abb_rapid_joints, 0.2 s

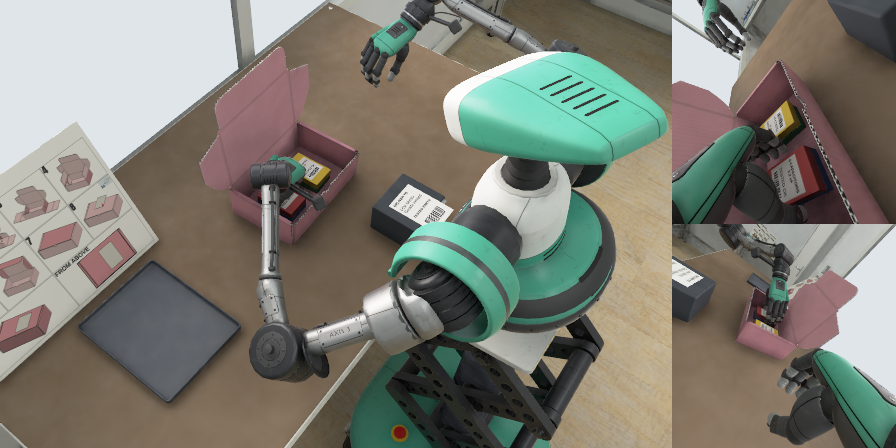R joints 51 64 -30 89 114 -80 -60, 506 -295 119, 5 20 -98, 26 94 21, 33, tips 15 23 125, 21 71 125, 4 71 126, -13 71 122, -28 74 110. L joints 53 41 -47 109 67 -69 -33, 505 75 38, 24 6 -97, -20 98 1, 71, tips 15 -4 124, 21 -90 125, 4 -90 126, -12 -91 121, -27 -97 106. Torso joints 231. Base. Camera -107 746 1164, 34 -49 -80, -80 -60 3
T_ROB_R: MoveAbsJ [51.2,64.4,-30.3,89.2,113.7,-80.0,-60.0], vmax, fine, tool0;
T_ROB_R: g_MoveTo 32.9;
T_ROB_R: Set_thumb [14.9,22.8,124.7];
T_ROB_R: Set_index [21.2,70.7,124.9];
T_ROB_R: Set_middle [4.3,70.6,125.7];
T_ROB_R: Set_ring [-12.9,71.4,121.6];
T_ROB_R: Set_little [-27.8,73.9,109.6];
T_ROB_L: MoveAbsJ [52.8,41.2,-47.1,108.9,67.3,-69.1,-32.8], vmax, fine, tool0;
T_ROB_L: g_MoveTo 71.1;
T_ROB_L: Set_thumb [14.8,-3.7,124.5];
T_ROB_L: Set_index [21.3,-89.9,125.4];
T_ROB_L: Set_middle [4.0,-89.6,125.6];
T_ROB_L: Set_ring [-12.0,-90.8,121.4];
T_ROB_L: Set_little [-27.5,-96.6,106.3];
Set_torso [230.8];
Set_base [0.0,0.0,0.0];

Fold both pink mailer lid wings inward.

T_ROB_R: g_MoveTo 33.1;
T_ROB_R: Set_thumb [15.0,22.5,124.7];
T_ROB_R: Set_little [-27.9,74.0,109.6];
T_ROB_L: MoveAbsJ [55.0,41.1,-46.1,110.0,68.7,-71.8,-31.3], vmax, fine, tool0;
T_ROB_L: Set_thumb [14.7,-3.4,124.5];
T_ROB_L: Set_index [21.3,-89.6,125.5];
T_ROB_L: Set_middle [4.0,-89.4,125.7];
T_ROB_L: Set_ring [-12.1,-90.4,121.4];
T_ROB_L: Set_little [-27.5,-93.4,107.9];
